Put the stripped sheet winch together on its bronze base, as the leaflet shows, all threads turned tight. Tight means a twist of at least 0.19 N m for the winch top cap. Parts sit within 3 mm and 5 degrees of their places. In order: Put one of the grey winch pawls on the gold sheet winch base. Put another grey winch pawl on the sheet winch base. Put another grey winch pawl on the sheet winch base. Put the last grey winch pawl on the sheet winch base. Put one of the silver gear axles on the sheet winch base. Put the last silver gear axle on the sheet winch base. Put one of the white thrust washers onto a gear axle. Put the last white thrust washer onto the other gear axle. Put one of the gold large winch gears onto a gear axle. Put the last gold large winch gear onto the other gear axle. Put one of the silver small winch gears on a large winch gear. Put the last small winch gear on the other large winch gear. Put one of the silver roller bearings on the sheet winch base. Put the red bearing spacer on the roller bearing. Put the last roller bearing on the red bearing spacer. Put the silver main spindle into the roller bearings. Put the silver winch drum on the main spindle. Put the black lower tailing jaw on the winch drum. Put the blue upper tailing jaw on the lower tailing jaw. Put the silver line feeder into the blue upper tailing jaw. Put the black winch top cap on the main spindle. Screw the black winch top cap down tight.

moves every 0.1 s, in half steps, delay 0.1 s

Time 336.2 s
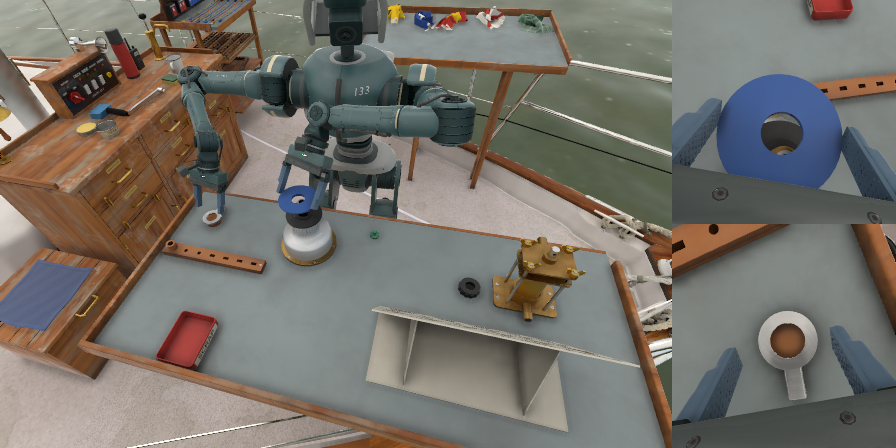C548 R388695444482591461409500542077e373633535 L467655411463577447418500558103e554601408

L502524514
hold
hold
L500500500
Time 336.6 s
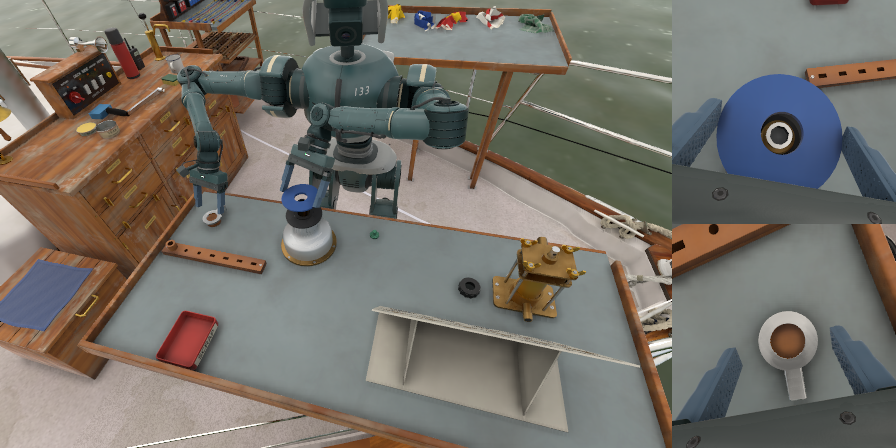C548 R388695444482591461409500542077e373633535 L467659416463577447418500558103e551603408

hold
L500504500
L500508500
L500512500
L500512500
